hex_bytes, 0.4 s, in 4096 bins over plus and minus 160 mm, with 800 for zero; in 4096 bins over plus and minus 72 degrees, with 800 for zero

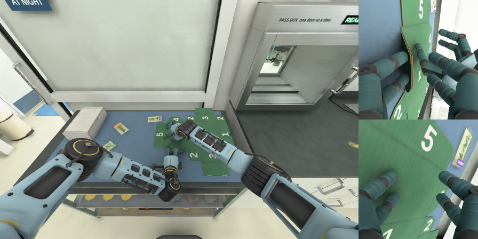R -38 602 495, -34 76 55, -41 -65 65, 56, tips 19 -36 132, 19 36 131, -19 36 131, -19 -37 131. L -37 597 372, 0 33 94, 0 -94 33, 27, tips 19 21 131, 19 -22 131, -19 -22 131, -19 21 131. Base. Head 0 45. Camera 1528, 0 71 71, 100 0 0

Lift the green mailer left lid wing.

79E9326208008008004F58008027F480080080080080080080080280C80182E851800800800FFF8007357BE80092F77A80092C7818006D478A800800800800800
